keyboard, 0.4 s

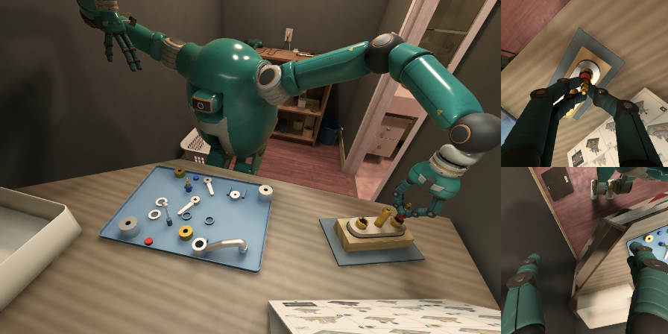R -432 235 837, 0 100 -1, 83 -1 -55, 126, tips 0 -75 146, 12 74 147, -12 74 147. L 421 411 373, 2 100 10, 59 7 -80, 0, tips 0 10 146, 12 -11 147, -12 -3 145. Base. Camera 545, 4 63 78, 100 -7 0

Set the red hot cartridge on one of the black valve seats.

L> a1 f4 k2
